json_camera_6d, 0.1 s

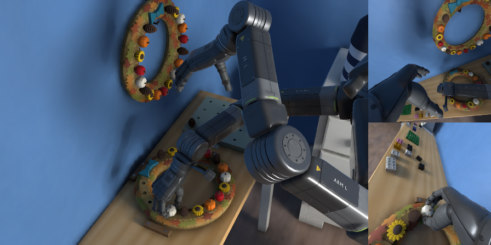R -42 264 1328, 5 75 66, -80 43 -43, 25, tips 15 26 124, 24 65 125, 6 65 125, -10 43 56, -22 42 51. L 52 -95 1097, 5 75 66, 97 12 -21, 96, tips 15 12 123, 21 -106 124, 4 -106 125, -13 -107 122, -28 -104 102. Base. Camera 1139, -5 -75 -66
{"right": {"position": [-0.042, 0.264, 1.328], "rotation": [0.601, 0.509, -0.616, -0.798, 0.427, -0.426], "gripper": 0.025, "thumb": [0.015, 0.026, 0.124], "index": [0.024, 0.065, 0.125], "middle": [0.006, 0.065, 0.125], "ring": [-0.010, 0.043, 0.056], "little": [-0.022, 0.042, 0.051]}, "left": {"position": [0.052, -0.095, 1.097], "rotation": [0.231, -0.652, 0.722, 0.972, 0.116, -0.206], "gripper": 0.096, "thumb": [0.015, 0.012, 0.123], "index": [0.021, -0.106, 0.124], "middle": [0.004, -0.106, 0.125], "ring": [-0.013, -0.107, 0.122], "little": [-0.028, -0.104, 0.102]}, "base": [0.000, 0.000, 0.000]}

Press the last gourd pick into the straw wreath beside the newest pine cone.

{"right": {"position": [-0.040, 0.269, 1.334], "rotation": [0.601, 0.508, -0.617, -0.798, 0.430, -0.422], "gripper": 0.010, "thumb": [0.016, 0.052, 0.115], "index": [0.022, 0.053, 0.121], "middle": [0.006, 0.051, 0.119], "ring": [-0.010, 0.042, 0.056], "little": [-0.021, 0.042, 0.051]}, "left": {"position": [0.053, -0.095, 1.097], "rotation": [0.231, -0.652, 0.722, 0.972, 0.116, -0.206], "gripper": 0.096, "thumb": [0.015, 0.012, 0.123], "index": [0.021, -0.106, 0.124], "middle": [0.004, -0.106, 0.125], "ring": [-0.013, -0.107, 0.122], "little": [-0.028, -0.104, 0.102]}, "base": [0.000, 0.000, 0.000]}
